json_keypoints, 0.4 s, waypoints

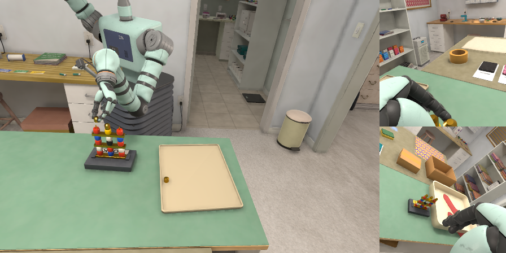R 406 4 474, 0 0 -100, 100 0 0, 81, tips 13 -10 103, 18 89 104, 3 90 105. L 532 391 172, 64 -2 -77, -3 -100 0, 4, tips 13 -29 104, 13 -53 105, 6 -38 54. Base. Camera 882 936 536, -73 -44 -53, -56 82 9
{"right": {"points": [405.8, 3.6, 593.7, 355.6, 3.7, 473.7, 456.2, 3.7, 473.8], "thumb": [12.6, -10.3, 103.3], "index": [17.8, 89.0, 104.3], "middle": [3.4, 89.6, 105.3]}, "left": {"points": [455.1, 392.5, 263.8, 531.5, 378.6, 171.5, 532.1, 402.6, 171.6], "thumb": [12.8, -28.8, 104.2], "index": [13.1, -52.8, 105.2], "middle": [5.8, -38.1, 53.7]}, "base": [0.0, 0.0, 0.000]}

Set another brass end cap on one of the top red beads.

{"right": {"points": [405.3, 3.7, 593.9, 355.2, 3.8, 473.8, 455.8, 3.8, 474.0]}, "left": {"points": [461.9, 392.7, 255.4, 538.5, 380.5, 163.3, 539.1, 401.0, 163.4], "thumb": [13.0, -36.2, 101.9], "index": [14.1, -45.3, 103.1], "middle": [5.8, -38.1, 53.6]}, "base": [-0.1, 0.0, 0.000]}
